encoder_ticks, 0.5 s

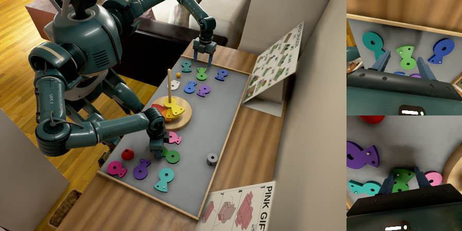R joints 94 47 -110 104 -93 71 -146, 459 -209 762, 5 2 -100, -39 92 0, 53. L joints 111 69 -121 105 -81 74 118, 428 350 806, 0 -9 -100, 100 -7 0, 72. Torso joints 270. Base. Camera 714 -606 1564, -27 57 -78, 90 43 -1
3122,2582,800,3231,993,2855,392,53,3306,2831,669,3237,1124,2891,3390,72,270,0,0,2048

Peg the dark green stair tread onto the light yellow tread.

3225,2583,834,3252,1080,2945,507,43,3307,2831,670,3237,1125,2892,3390,72,270,0,0,2048
